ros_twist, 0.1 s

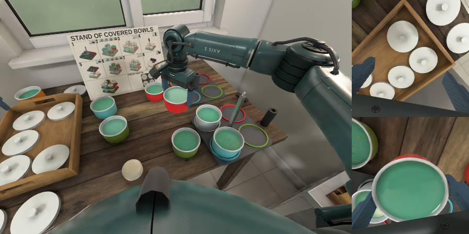R 537 -61 135, 0 -1 -100, 71 70 0, 104. L 371 429 247, 0 0 -100, -78 63 0, 110. Base. Camera 108 -9 492, 67 -7 -74, -11 -99 0

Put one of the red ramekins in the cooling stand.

right_twist: {linear: {x: 0.048, y: -0.179, z: 0.013}, angular: {x: -0.02, y: 0.00, z: -0.14}}
right_gripper: {position: 0.094}
left_twist: {linear: {x: 0.000, y: 0.000, z: 0.000}, angular: {x: 0.00, y: 0.00, z: 0.00}}
left_gripper: {position: 0.110}
cmd_vel: {linear: {x: 0.000, y: 0.000}, angular: {z: 0.00}}
